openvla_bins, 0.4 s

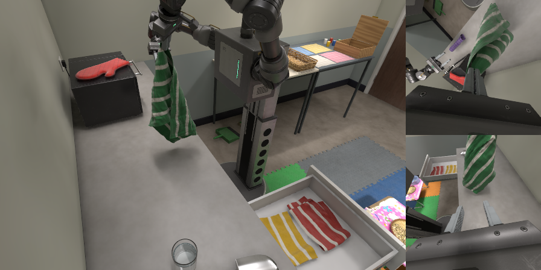R -206 -366 1239, 25 94 -24, -90 13 -43, 45. L -135 -325 868, -22 41 88, -50 73 -47, 2. Camera 1739, 0 -78 -63

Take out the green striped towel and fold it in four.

127 149 142 119 166 128 104 120 119 133 127 114 90 0
